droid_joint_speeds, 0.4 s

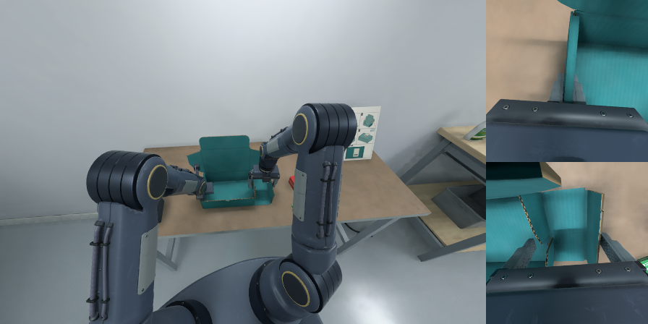R joints -12 33 -29 105 0 40 4, 448 -271 54, 2 7 -100, -28 -96 -7, 110. L joints -41 56 -24 101 -16 10 25, 528 -3 18, 41 -11 -90, -27 -96 0, 9. Torso joints 545. Base. Head -20 46. Camera 47 -28 699, 65 -24 -73, -34 -94 0

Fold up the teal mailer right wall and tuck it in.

[0.08, 0.20, 0.07, 0.01, 0.06, -0.21, -0.02, 0.00, 0.00, 0.00, 0.00, 0.00, 0.00, 0.00, 0.00, 0.93, 0.000, 0.000, 0.000, 0.000, 0.00, 0.00]
